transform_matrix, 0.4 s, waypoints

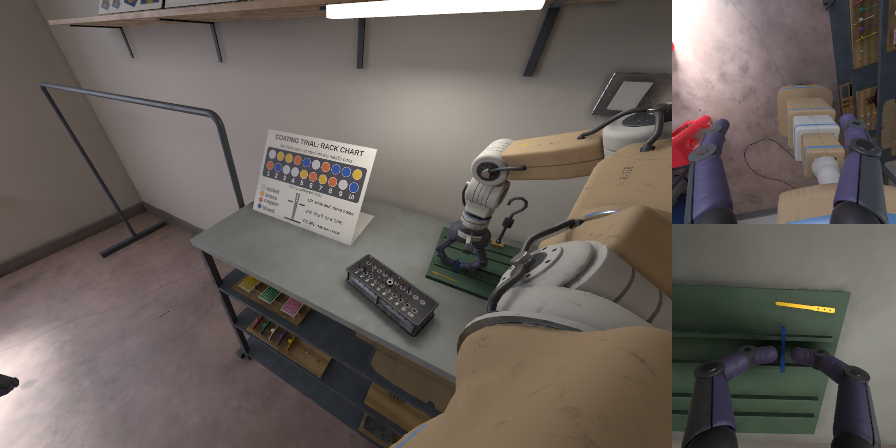R 190 -635 840, 0 0 -100, 97 26 0, 13, tips 0 -15 130, 0 15 130. L 400 177 1058, 0 0 -100, 0 -100 0, 126, tips 0 75 146, 0 -74 147. Base. Head -45 36. Camera 86 -65 1334, 57 -57 -59, -71 -71 0
right matrix: -0.260 0.966 0.000 0.190 0.966 0.260 0.000 -0.635 0.000 0.000 -1.000 0.840; gripper: 0.013; thumb: 0.000 -0.015 0.130; index: 0.000 0.015 0.130
left matrix: 1.000 0.000 -0.002 0.400 0.000 -1.000 0.002 0.177 -0.002 -0.002 -1.000 1.058; gripper: 0.126; thumb: 0.000 0.075 0.146; index: 0.000 -0.074 0.147
base: 0.000 0.000 0.000
head: -0.785 0.630

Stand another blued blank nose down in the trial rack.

right matrix: -0.596 0.803 0.007 0.190 0.803 0.596 -0.002 -0.636 -0.005 0.004 -1.000 0.856; index: 0.000 0.014 0.130
left matrix: 1.000 0.000 -0.003 0.400 0.000 -1.000 0.002 0.177 -0.003 -0.002 -1.000 1.058
